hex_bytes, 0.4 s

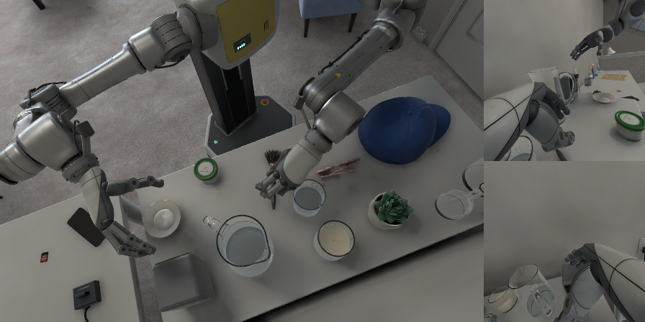R -239 526 141, 75 66 -3, -5 0 -100, 104, tips 8 -16 129, 25 118 132, 6 119 132, -11 119 128. L -21 658 254, -57 82 -1, 39 28 88, 33, tips 15 -26 134, 25 -75 136, 7 -76 135, -11 -43 71. Camera 773, -11 90 42, 99 13 0

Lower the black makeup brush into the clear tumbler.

7FE803801800800800000800800800800800800800800800800800800812879869657713B22AE2800800800800800800800800800800800800
